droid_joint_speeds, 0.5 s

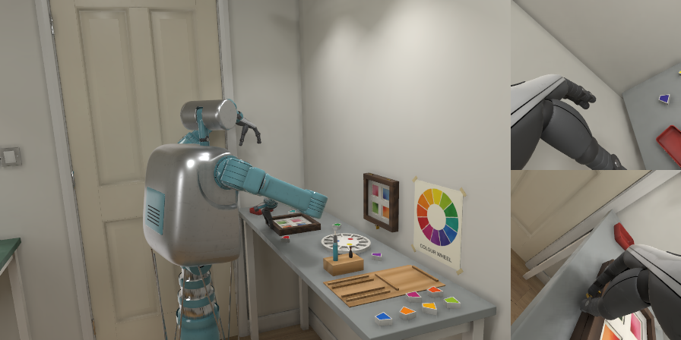R joints 71 23 -88 114 37 -58 21, 417 48 27, 22 -1 -98, 30 95 5, 1, tips 15 37 125, 16 62 126, 6 43 74. L joints 107 60 -58 90 76 -96 26, 550 380 373, 0 0 -100, -100 0 0, 96, tips 15 12 123, 21 -106 124, 4 -106 125. Torso joints 258. Base. Camera -629 -1401 622, 55 81 -18, 82 -57 -5

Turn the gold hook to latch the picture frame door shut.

[0.29, -0.50, -0.06, -0.49, 0.57, -0.57, -0.18, 1.00, 0.005, 0.057, -0.026, 0.011, -0.059, -0.029, 0.000, 0.000, -0.010, 0.00, 0.00, 0.00, 0.00, 0.00, 0.00, 0.00, 0.00, 0.000, 0.000, 0.000, 0.000, 0.000, 0.000, 0.000, 0.000, 0.000, 0.000, 0.000, 0.000, 0.000]
